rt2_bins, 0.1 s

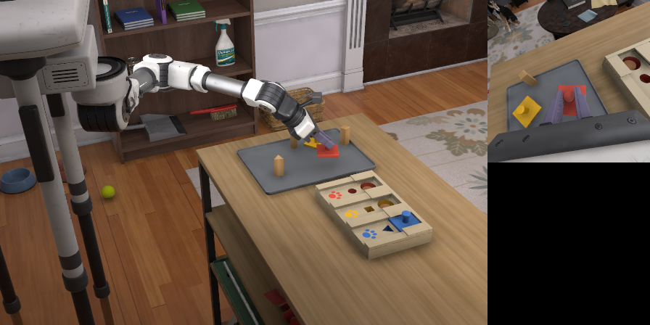R 821 110 85, 71 -1 -70, -1 -100 0, 21. Base. Camera 374 -1357 966, 12 84 -53, 99 -16 -4

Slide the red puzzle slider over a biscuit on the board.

0 127 119 131 128 128 133 211 128 128 128
